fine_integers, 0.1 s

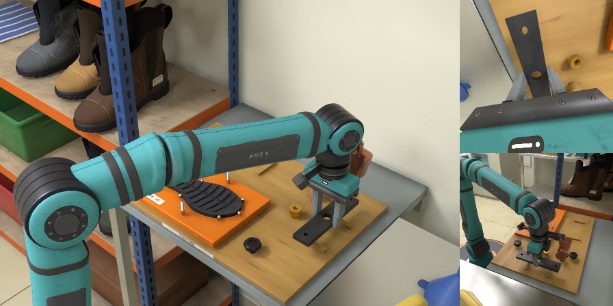R 656 -108 69, 0 0 -100, -18 98 0, 41. Camera -135 -809 981, 49 65 -58, 79 -61 -1
65577,-10774,6917,2810,-31286,-37,4146

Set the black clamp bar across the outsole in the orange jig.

62819,-6205,10750,2804,-31278,-59,3149
